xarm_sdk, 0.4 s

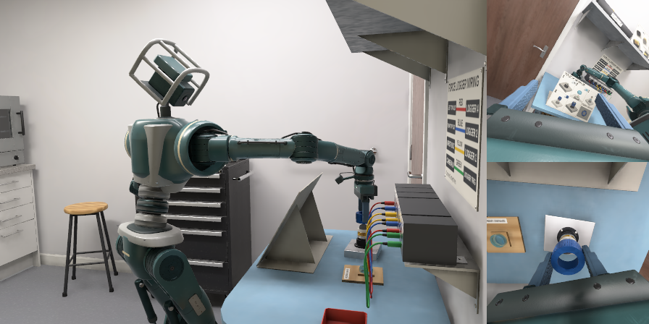R 559 -452 136, 0 0 -100, 64 76 0, 53. L 406 259 392, 46 -89 -7, -81 -45 36, 110. Base. Camera -671 -1395 528, 59 80 -12, 80 -60 -3
right.set_servo_cartesian([559.2, -452.1, 136.0, 179.8, 0.1, 139.9])
right.set_gripper_position(413)
left.set_servo_cartesian([405.9, 259.2, 392.1, 100.9, -68.3, 17.3])
left.set_gripper_position(850)
base.move(0.0, 0.0, 0.0)

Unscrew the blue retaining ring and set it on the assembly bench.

right.set_servo_cartesian([546.9, -455.2, 142.4, 179.8, 0.1, 134.1])
right.set_gripper_position(338)
left.set_servo_cartesian([405.8, 259.2, 392.2, 100.9, -68.3, 17.3])
